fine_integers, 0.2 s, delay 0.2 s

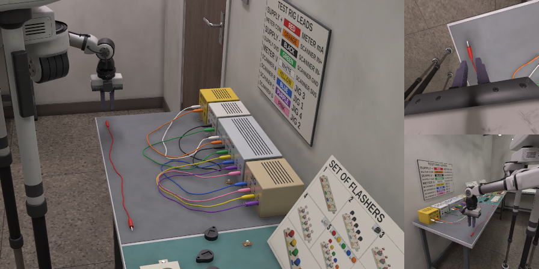R 531 219 82, 0 0 -100, 94 -34 0, 19. Base. Camera -253 -1430 946, 53 71 -47, 82 -58 5
53126,21905,8157,25734,17968,41,1887,0,0,0

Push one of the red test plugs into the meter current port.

52941,22209,4703,25796,17895,29,1887,12,1,-2
